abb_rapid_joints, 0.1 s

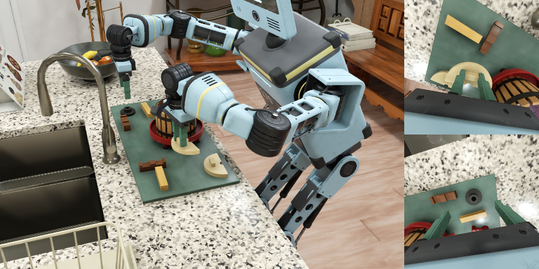R joints 135 31 -99 71 -76 95 -140, 612 -227 115, 0 1 -100, -1 -100 -1, 102. L joints 126 37 -81 98 -81 102 -104, 512 173 109, -1 -1 -100, 22 -98 1, 29. Torso joints 388. Base. Camera 801 1272 814, -27 -81 -52, -95 31 0
T_ROB_R: MoveAbsJ [135.4,31.0,-98.5,70.7,-76.2,94.9,-140.4], vmax, fine, tool0;
T_ROB_R: g_MoveTo 102.0;
T_ROB_L: MoveAbsJ [126.1,36.5,-81.2,97.8,-81.2,102.1,-104.5], vmax, fine, tool0;
T_ROB_L: g_MoveTo 28.9;
Set_torso [388.1];
Set_base [0.0,0.0,0.0];

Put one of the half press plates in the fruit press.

T_ROB_R: MoveAbsJ [135.4,31.1,-98.5,70.7,-76.2,94.8,-140.4], vmax, fine, tool0;
T_ROB_L: MoveAbsJ [134.7,34.2,-85.1,94.3,-74.5,102.4,-91.8], vmax, fine, tool0;
T_ROB_L: g_MoveTo 17.7;
